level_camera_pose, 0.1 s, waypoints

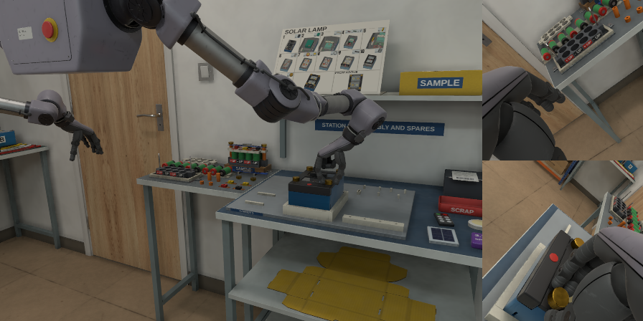R 260 324 1061, 1 100 1, -89 0 45, 24, tips 15 28 124, 22 66 126, 5 66 126, -11 40 66, -27 37 59. L -578 273 1305, 0 100 0, -48 0 -88, 96, tips 15 12 123, 26 -105 124, 5 -106 125, -16 -106 122, -40 -102 103. Base. Camera 451, -1 23 97, 100 3 0
R565581515501600501411500545024t500500500i500500500m500500500r500500500l500500500 L356568576500600500452500412096t500500500i500500500m500500500r500500500l500500500 B500500500

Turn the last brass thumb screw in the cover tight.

R564580515500600500402500519013t500507500i500498499m500492499 L355568576500600500452500412096
